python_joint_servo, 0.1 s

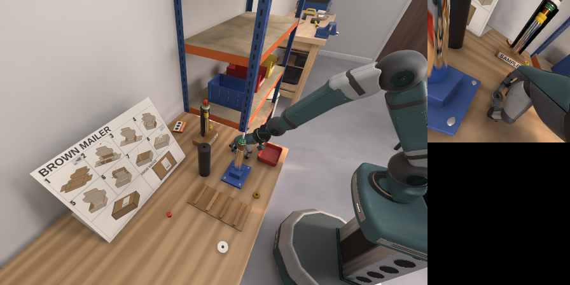R joints 3 29 115 -2 16, 620 -9 778, 5 17 -98, 96 -28 0, 11, tips 18 27 106, 18 63 107, 6 44 67. Torso joints 486. Base. Camera 526 598 1440, 24 -68 -70, -93 -36 3
arm.servo_j([0.059, 0.514, 2.002, -0.037, 0.287])
arm.gripper.move(0.011)
arm.move_thumb(0.018, 0.027, 0.106)
arm.move_index(0.018, 0.063, 0.107)
arm.move_middle(0.006, 0.044, 0.067)
torso.move(0.486)
base.move(0.000, 0.000, 0.000)

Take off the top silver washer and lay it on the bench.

arm.servo_j([0.058, 0.517, 2.004, -0.042, 0.287])
arm.gripper.move(0.012)
arm.move_thumb(0.018, 0.026, 0.106)
arm.move_index(0.018, 0.064, 0.107)
